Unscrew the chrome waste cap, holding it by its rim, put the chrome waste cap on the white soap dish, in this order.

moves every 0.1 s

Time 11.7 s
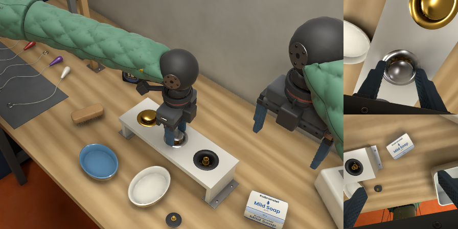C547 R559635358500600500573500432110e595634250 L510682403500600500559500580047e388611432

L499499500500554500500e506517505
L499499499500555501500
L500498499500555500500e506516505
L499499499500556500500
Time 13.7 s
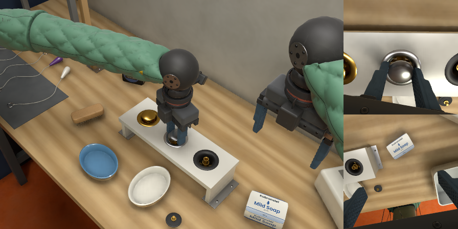C547 R559635358500600500573500432110e595634251 L510682403500600500559500419036e388625436

L499498500500465500500
L499498500500451500500e504494498
L500498500501444500500
L500498500501443499500e504489496
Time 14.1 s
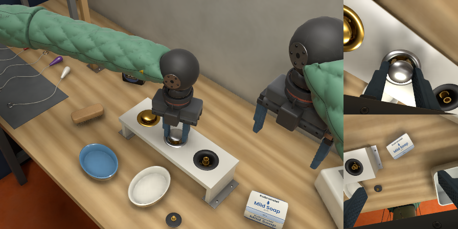C547 R559635358500600500573500432110e595634251 L510682403500600500597500477036e388621435

L499498500501442499500
L499498500500443500500e505490496
L499498500500444500500
L499498500501442500500e505488496
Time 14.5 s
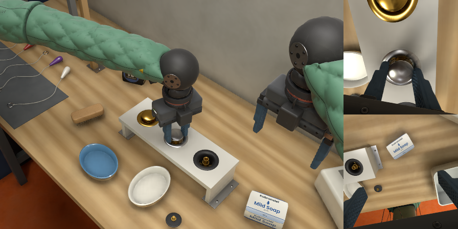C547 R559635358500600500573500432110e595634251 L510682403500600500583500555036e388616433

L499498500501443500500
L499498500500442500500e505487495
L499498500500443499500
L499498500501443500500
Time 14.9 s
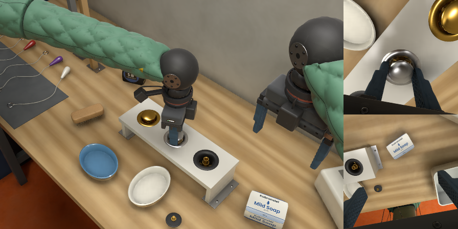C547 R559635358500600500573500432110e595634251 L510682403500600500515500599036e388609431

L499498500501444500500e507488494
L499498500501443500500e507484492
L499498500501444500500
L499498500500443500500e508485492
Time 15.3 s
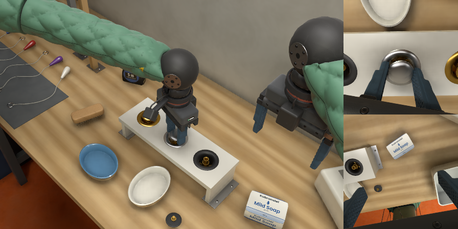C547 R559635358500600500573500432110e595634251 L510682403500600500438500578036e388603428

L499498500500443500500
L499498500501443500500
L499498500501443500500e511482489
L499498500500443500500
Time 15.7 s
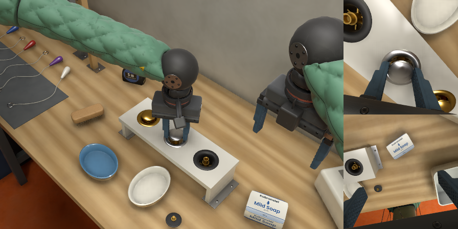C547 R559635358500600500573500432110e595634251 L510682403500600500400500506036e389595424

L499498500500443500500
L499498500500444500500e512481487
L499498500500444500500
L499498500501445500500
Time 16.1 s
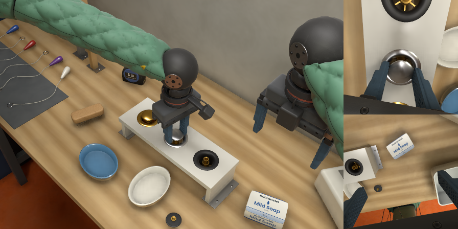C547 R559635358500600500573500432110e595634251 L510682403501600500428500431036e390585418

L499497500501458501500
L499496500500473500500
L499496500500487500500
L499495500500496500500
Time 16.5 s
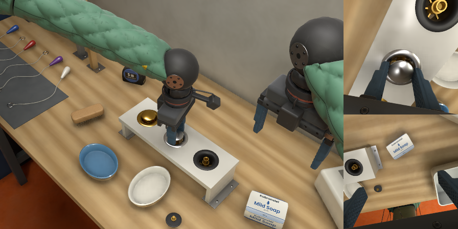C547 R559635358500600500573500432110e595634251 L510682403500600500456500410036e392580414

hold
hold
L499497500500501500511
L499499500500502500500
L499499500500509500500
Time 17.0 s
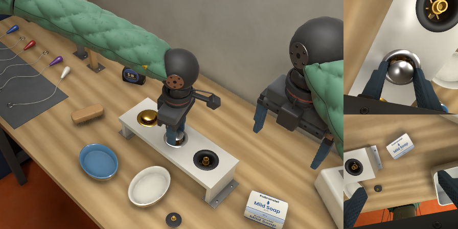C547 R559635358500600500573500432110e595633251 L510682403500600500455500411048e392580414

L499500499500519500500
L499500499500535500500e504518512
L500499499500549500500
L499498500500554500500
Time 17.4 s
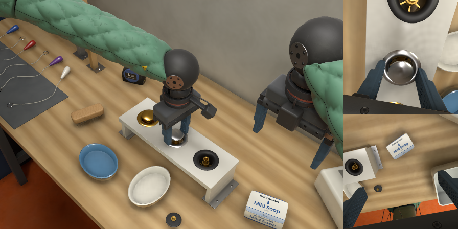C547 R559635358500600500573500432110e595633251 L510682403500600500420500440047e391585418

L499499500500556500500e501528516
L499499500500556500500
L499499499500557500500e503525514
L499499499500556500500
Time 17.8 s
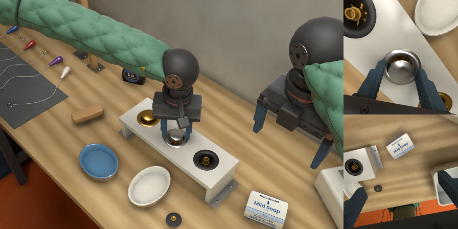C547 R559635358500600500573500432110e595634251 L510682403500600500402500519047e389595424

L499499499500556500500e504523511
L499499500500557500500
L499498499500555500500e505521509
L499498499500556500500
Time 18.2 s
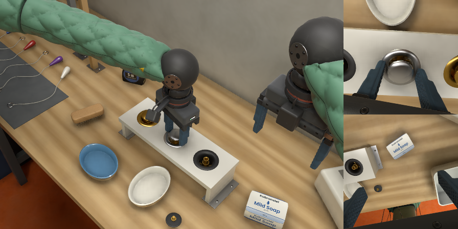C547 R559635358500600500573500432110e595634251 L510682403500600501448500585047e388603428

L499499499500556500500e505520508
L499499500500557500500
L500499499500557500500e506519507
L499499499500557500500
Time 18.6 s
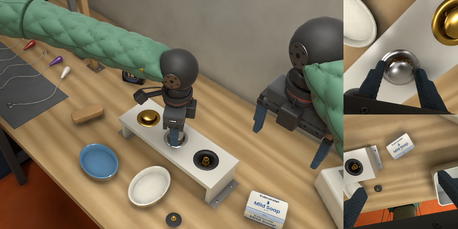C547 R559635358500600500573500432110e595634251 L510682403500600500526500597047e388610431

L499499499500557500500e506518506
L499499499500556501500
L499498499500556501500e507516505
L500499499500556500500
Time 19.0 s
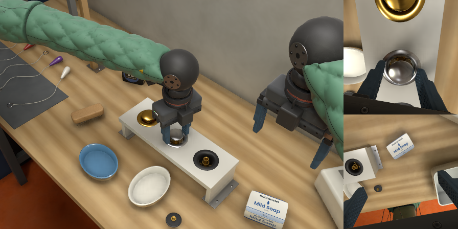C547 R559635358500600500573500432110e595634251 L510682403500600500589500546047e388616433

L500499500500557500500e505516505
L499499500500556500500
L499498499500556500500e505515504
L499499499500556501500
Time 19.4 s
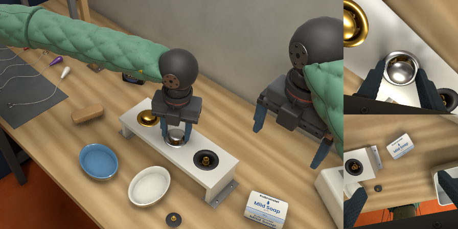C547 R559635358500600500573500432110e595634251 L510682403500600500594500466047e388621435

L500498499500555500500e507513503
L500499499500542500500
L499499499500527500500
L499499499500514500500
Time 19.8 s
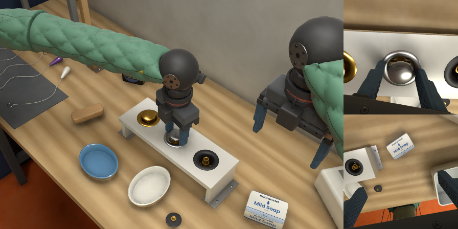C547 R559635358500600500573500432110e595633250 L510682403500600500557500418047e388625436

hold
hold
L499498499500499500483
hold
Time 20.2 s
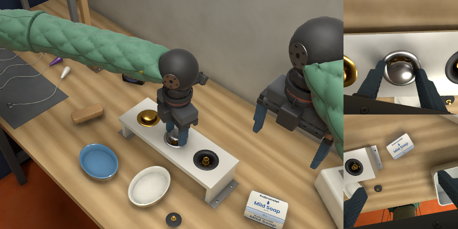C547 R559635358500600500573500432110e595633250 L510682403500600500553500415047e388625436

hold
hold
hold
hold
L499499500500499500500
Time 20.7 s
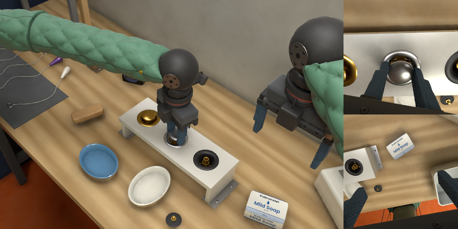C547 R559635358500600500573500432110e595633250 L510682403500600500554500416036e388625436

L499498500500492500500
L499498500500482500500
L499498500500466500500e504495498
L499498500500451500500
